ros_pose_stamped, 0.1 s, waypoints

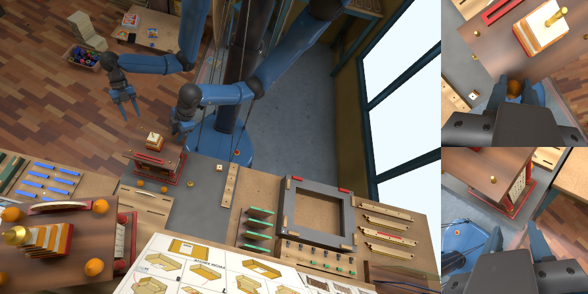R 408 -403 986, 44 37 -82, 64 -77 0, 44. L 473 -177 1036, 18 -18 -97, -71 -70 0, 27. Base. Camera 887 -9 1822, -47 1 -89, -22 97 13
right_pose: {position: {x: 0.4077, y: -0.4030, z: 0.9859}, orientation: {x: -0.897, y: -0.325, z: -0.282, w: 0.104}}
right_gripper: {position: 0.0438}
left_pose: {position: {x: 0.4727, y: -0.1773, z: 1.0359}, orientation: {x: 0.915, y: -0.383, z: 0.120, w: 0.049}}
left_gripper: {position: 0.0269}
base: {forward: 0.0000, left: 0.0000, turn_left: 0.000}

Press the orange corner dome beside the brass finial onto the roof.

right_pose: {position: {x: 0.4074, y: -0.4034, z: 0.9866}, orientation: {x: -0.898, y: -0.325, z: -0.280, w: 0.102}}
left_pose: {position: {x: 0.4728, y: -0.1779, z: 1.0351}, orientation: {x: 0.916, y: -0.380, z: 0.121, w: 0.049}}
left_gripper: {position: 0.0000}
base: {forward: -0.0004, left: 0.0003, turn_left: 0.000}
